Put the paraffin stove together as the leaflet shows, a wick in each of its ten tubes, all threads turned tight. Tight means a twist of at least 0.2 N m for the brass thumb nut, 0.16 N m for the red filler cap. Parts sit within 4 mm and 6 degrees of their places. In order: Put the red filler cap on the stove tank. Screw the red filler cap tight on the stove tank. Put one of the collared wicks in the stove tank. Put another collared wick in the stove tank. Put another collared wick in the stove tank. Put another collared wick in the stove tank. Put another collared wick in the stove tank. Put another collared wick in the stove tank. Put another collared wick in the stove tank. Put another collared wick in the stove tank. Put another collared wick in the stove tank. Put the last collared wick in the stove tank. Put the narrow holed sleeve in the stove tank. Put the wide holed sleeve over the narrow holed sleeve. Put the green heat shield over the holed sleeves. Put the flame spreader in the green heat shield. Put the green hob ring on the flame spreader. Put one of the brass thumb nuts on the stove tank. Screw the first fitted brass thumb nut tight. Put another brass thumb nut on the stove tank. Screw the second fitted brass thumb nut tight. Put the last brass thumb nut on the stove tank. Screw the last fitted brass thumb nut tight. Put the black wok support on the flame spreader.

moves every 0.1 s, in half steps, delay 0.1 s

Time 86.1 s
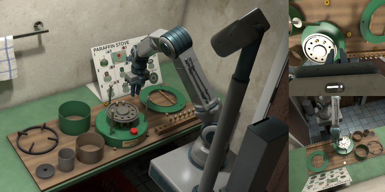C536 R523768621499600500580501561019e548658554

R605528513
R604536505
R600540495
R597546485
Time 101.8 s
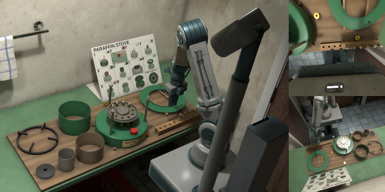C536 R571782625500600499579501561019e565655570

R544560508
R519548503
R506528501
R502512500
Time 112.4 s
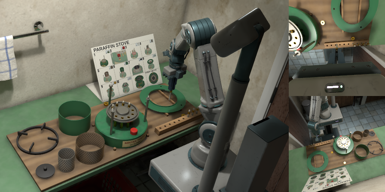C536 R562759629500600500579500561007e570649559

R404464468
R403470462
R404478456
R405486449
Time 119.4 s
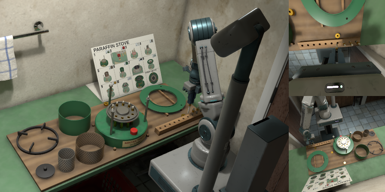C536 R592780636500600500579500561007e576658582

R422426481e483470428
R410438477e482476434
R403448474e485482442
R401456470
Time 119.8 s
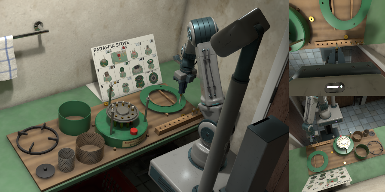C536 R575765632500600500579500561007e573651566

R400464466
R398468465
R397472463
R399476459
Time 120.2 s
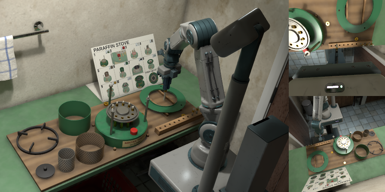C536 R555758625500600500579500561007e571648556

R400480454
R401482450
R401484448500500502500
R403488446e475504471
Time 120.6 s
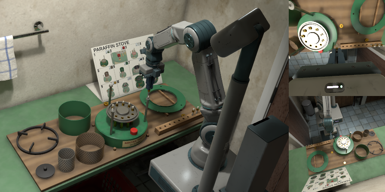C536 R534753615500600500579500561007e568648550

R404492442e470508472
R404496440
R408504439
R412512436
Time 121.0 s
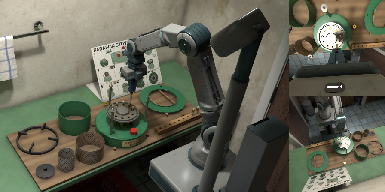C536 R514752603500600500579500561007e562649545

R427528446
R455544468
R482546489
R498532498
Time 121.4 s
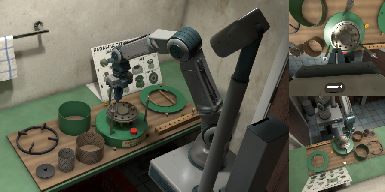C536 R501759594500600500579500561007e555652542

R500514500
R500506500
R500502500
hold
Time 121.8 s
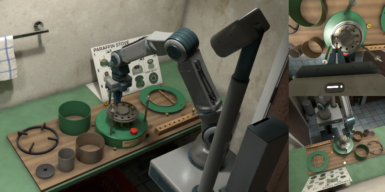C536 R501762594500600499579500561007e552654542

hold
hold
R502508500
R502516500
R502522500
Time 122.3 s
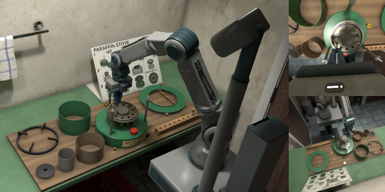C536 R501763593500600499579500561007e552654542

R500524500
R500530500
R500538500
R500544500e474518504
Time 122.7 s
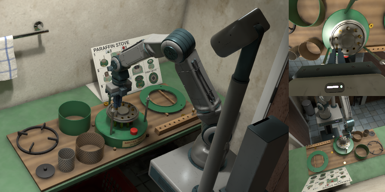C536 R501769593500600499579500561007e550656543

R500544500e474518504
R500536500
R502524500
R502512500
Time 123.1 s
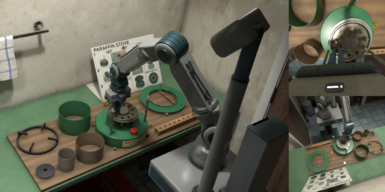C536 R501777593500600499579500561007e545659545

hold
hold
R500502500500500500512
hold
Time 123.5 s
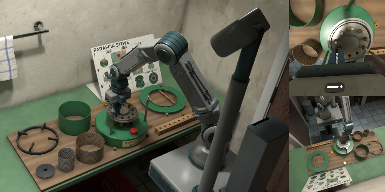C536 R501778593500600499579500561008e544660545

R500500500
hold
R500484502
R503460504
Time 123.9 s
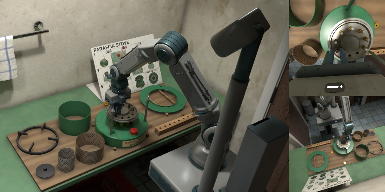C536 R501778593500600499580500561019e544660545

R518438513
R543430532
R568442548
R584460560
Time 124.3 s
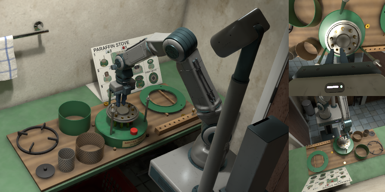C536 R507765598500600500579500561019e551655544

R590480563
R594492563e530490524
R596502560
R597508556
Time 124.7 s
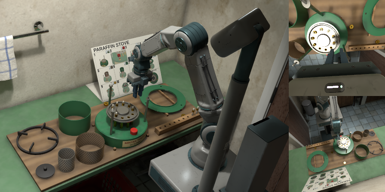C536 R526762611499600499579501561019e560651549

R597512556
R599516554
R600520550
R602524545
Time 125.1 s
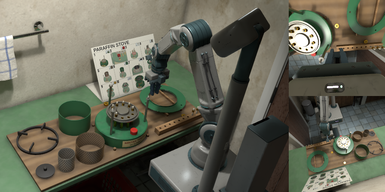C536 R546764622499600499579501561019e565650556

R602528543
R601530541e509514547
R601534537
R600538535
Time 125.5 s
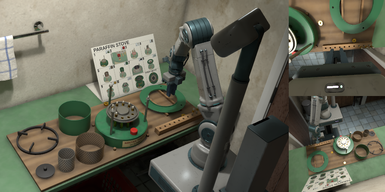C536 R567770631499600499579501561019e569652565

R600542534500500498500
R599546530
R593554526
R586564523
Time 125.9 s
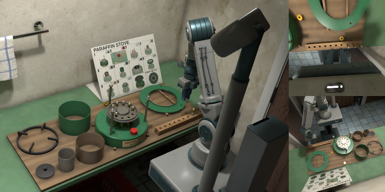C536 R588780638500600499579501561019e573656578

R567568518
R540564510
R514550502
R502530500e497518521
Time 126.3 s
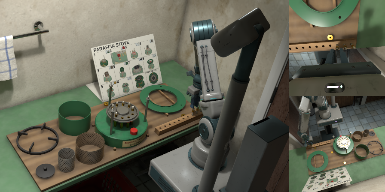C536 R600793641500600499579501561019e579664592

R500514500
R500504500
hold
hold
hold
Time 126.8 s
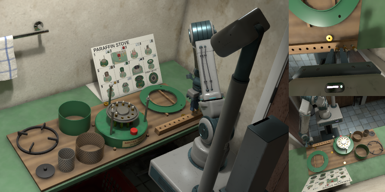C536 R600796641500600499579500561019e579666594

hold
R500500500500500500489
hold
hold
hold
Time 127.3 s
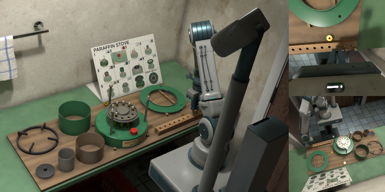C536 R600796641500600499579500561008e579666594

R500486500
R500460500500500500497
R494432501
R484412498500502500500
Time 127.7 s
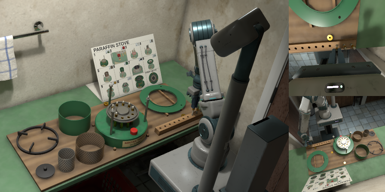C536 R600791641500600499579500561007e579664592

R464406499500504500500
R443412498500504500500
R429422497500504500500
R418430494498506500500
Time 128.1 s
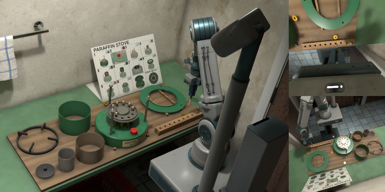C536 R591772641500600500581500559007e577656579

R414436491498506500500
R409442487500504500500e480484450
R406448480500504500500e480486450
R405454474500504500500
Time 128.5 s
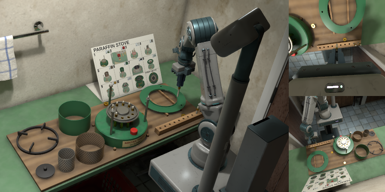C536 R573759638500600500583500556007e573651567

R406458468500504500500
R407462461500504502500
R410466453500506502500
R411472447
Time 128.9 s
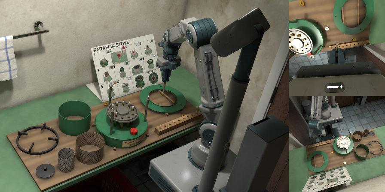C536 R553750631500600500585500553007e571648558

R414478440498504500500
R417484434498504500500
R420494427500504500500
R426504422500506500500
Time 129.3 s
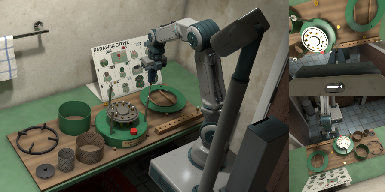C536 R536746618500600499586500550007e571646550

R432522423
R441544428498504502500e472506478
R457558446500504502500e463512485
R475562469500504500500
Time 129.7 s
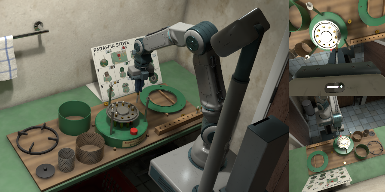C536 R522752603500600499588501547007e569646544

R492552489
R500532498
R500514500
hold
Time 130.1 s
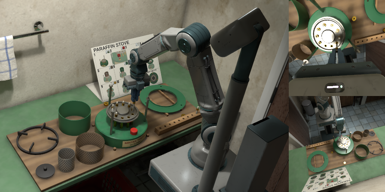C536 R520761600500600499589500546007e562649545

hold
R500500500
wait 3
R500508500
R500516500
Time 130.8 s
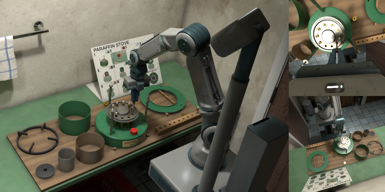C536 R520762600500600499589500546007e562649545

R500522500
R502524502
R502530500
R500538500
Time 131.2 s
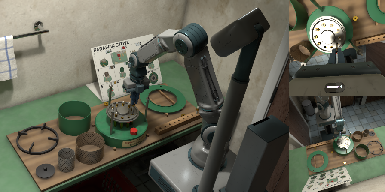C536 R520766600500600499589500546007e559650546

R500544500
R500544500
R500536500
R500524500
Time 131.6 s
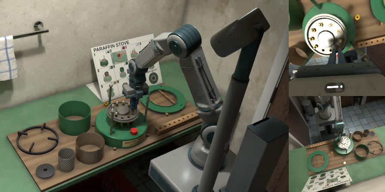C536 R520775600500600499589500546007e554654549

R500512500
hold
hold
R500502500500500500512
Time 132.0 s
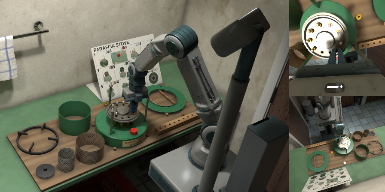C536 R520778600500600499589500546007e553655550

hold
hold
hold
R502486500
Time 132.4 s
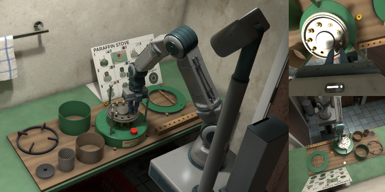C536 R520778600500600499589500546019e552655550

R503462504
R509442521500498500500
R521434547500496500500
R535446574500496500500
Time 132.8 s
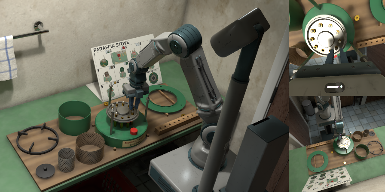C536 R521771601500600499588501547019e556652549

R546466590500496500500
R553484595500496500500
R557496595500496500500e493518550
R564506589500494500500
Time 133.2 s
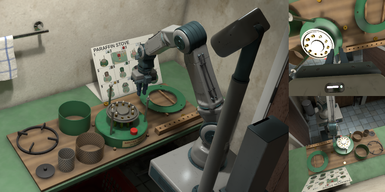C536 R529763619499600499587501549019e560652555

R569512583
R576518576500496500500
R583522568502496500500
R590526557502494500500
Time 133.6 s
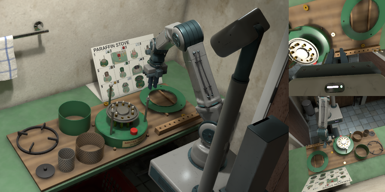C536 R544765636499600499585501552019e560656567

R594530547
R598532534500496498500
R601534525500496498500e524512541
R601536515500496500500e528512538
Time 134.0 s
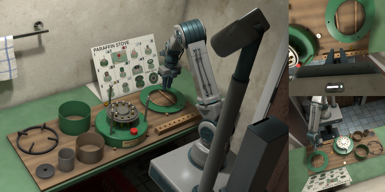C536 R563771647500600499583501555019e566659577

R602538507500496500500
R603538501500494500500
R602542495
R599546489500496500500
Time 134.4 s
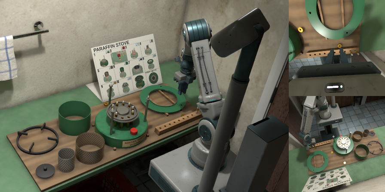C536 R584779649499600499581501558019e573661585

R595550486500496500500
R575550487502496500500
R547550491
R521542495500498498500
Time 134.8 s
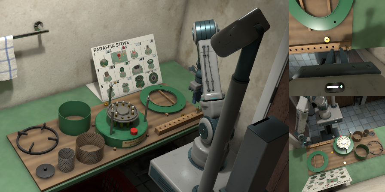C536 R603790646499600499580501560019e583664593

R508528497
R500512500
R500504500
R500502500
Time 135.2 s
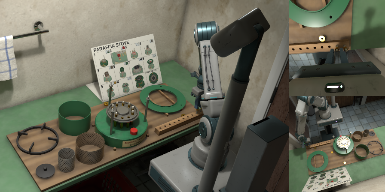C536 R606796646500600499579501561019e585667597

R500502500
hold
hold
hold
R500500500500500500489
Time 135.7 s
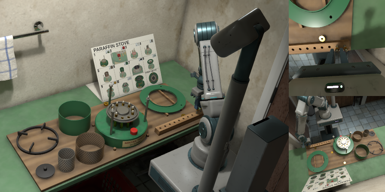C536 R606796646500600499579501561019e585668598

hold
hold
hold
R500484500500500500497
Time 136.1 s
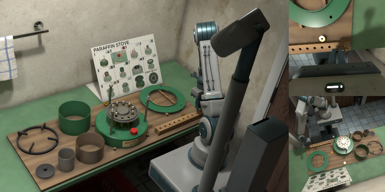C536 R606796646500600499579501561007e585668598

R500456500
R497428496
R490408489e490452437
R478404473500498500500e488446423
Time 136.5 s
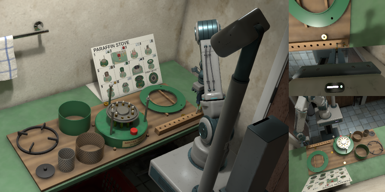C536 R606786645500600499579500561007e584663592

R461414453e491444412
R446428439500498500500e496448408
R437442431500498500500e500454405
R430452428500496500500
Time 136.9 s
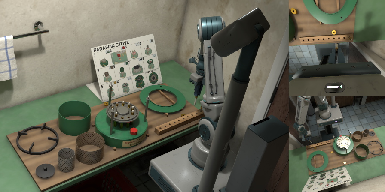C536 R597769635500600500578500562007e582652575

R427458428
R423464431498498500500
R419468431498498502500
R413472434498498502500
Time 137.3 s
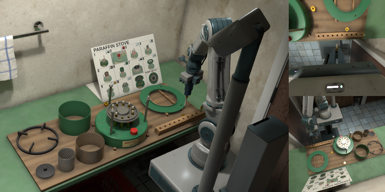C536 R581760620500600500577500564007e585644556

R410474437498496500500
R406478441
R403482446500498500500
R401484450500498502500
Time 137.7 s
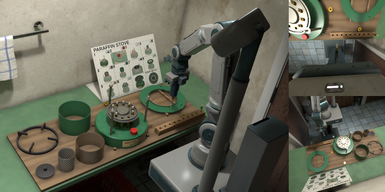C536 R563755607500600499576500565007e590642545

R398486457500496502500
R395488461
R394492465498498500500
R392494470498498500500
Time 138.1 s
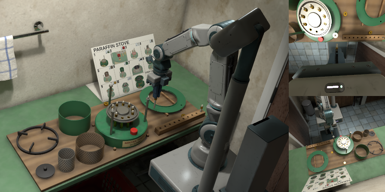C536 R541752598500600500575500567007e588642543

R391498474500496502500
R391504476500496502500
R392514480
R413528485
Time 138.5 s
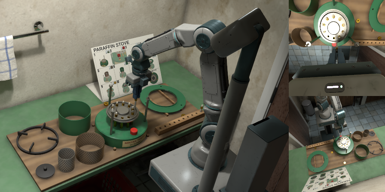C536 R519752593500600500573500568007e576644545

R446544492500498502500e440522507
R479544497
R494530501
R500514502
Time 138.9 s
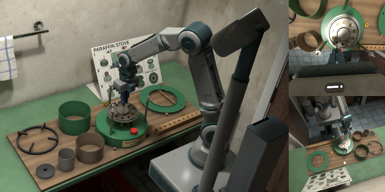C536 R508760591500600500573500569007e564648547

R502506500
hold
hold
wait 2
R500508500498500498500
